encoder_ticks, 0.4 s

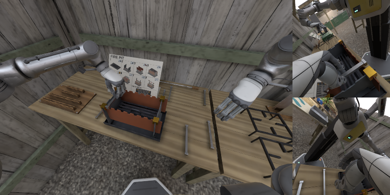R joints 60 106 -56 127 153 -77 -100, 364 -345 247, 3 22 -98, -59 79 16, 42, tips 14 22 134, 25 80 135, 7 79 135, -11 81 132. L joints 75 56 -63 103 123 -76 -55, 558 130 191, -8 4 -100, 42 91 0, 7, tips 16 -37 135, 25 -59 135, 6 -60 135, -11 -59 132. Torso joints 764. Base. Camera 135 -7 603, 69 -5 -72, -7 -100 0
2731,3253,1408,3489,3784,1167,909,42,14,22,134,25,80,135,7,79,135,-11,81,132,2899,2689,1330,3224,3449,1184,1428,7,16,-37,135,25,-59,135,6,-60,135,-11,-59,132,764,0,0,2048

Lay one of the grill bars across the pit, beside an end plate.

2731,3253,1408,3489,3784,1167,908,42,14,22,134,24,80,135,7,79,135,-11,80,132,2888,2679,1323,3219,3436,1187,1425,0,16,-63,125,21,-42,128,6,-56,134,-11,-54,130,764,0,0,2048
